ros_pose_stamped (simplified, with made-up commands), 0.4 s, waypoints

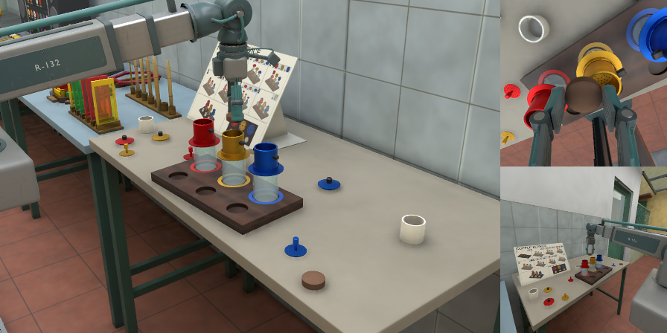R 615 -117 190, 0 1 -100, -43 -90 -1, 41. Base. Camera -68 -1116 585, 54 74 -41, 81 -59 -2
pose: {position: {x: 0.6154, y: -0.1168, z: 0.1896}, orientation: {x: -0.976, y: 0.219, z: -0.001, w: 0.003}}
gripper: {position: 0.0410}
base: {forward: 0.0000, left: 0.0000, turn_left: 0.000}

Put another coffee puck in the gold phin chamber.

pose: {position: {x: 0.5941, y: -0.1357, z: 0.1813}, orientation: {x: -0.976, y: 0.219, z: 0.000, w: 0.000}}
gripper: {position: 0.0372}
base: {forward: 0.0000, left: 0.0001, turn_left: 0.000}
